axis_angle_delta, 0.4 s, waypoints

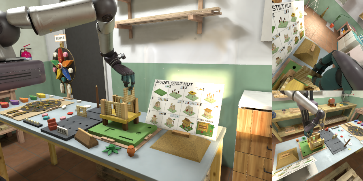R 566 -147 235, 0 -8 -100, -6 -100 8, 4, tips 15 36 124, 24 54 126, 6 55 125, -10 42 56, -22 42 51. Base. Camera -244 -718 455, 82 53 -23, 54 -84 -4

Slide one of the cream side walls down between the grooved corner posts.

position: 0.0 0.0 -5.1; rotation: 0.03 0.07 1.00 0.5; gripper: 0.0; thumb: 0.2 1.2 -0.3; index: -0.1 -0.6 -0.3; middle: 0.0 -0.6 -0.3; ring: 0.0 -0.1 0.1; little: 0.0 0.0 0.0
base: -0.1 0.0 0.0
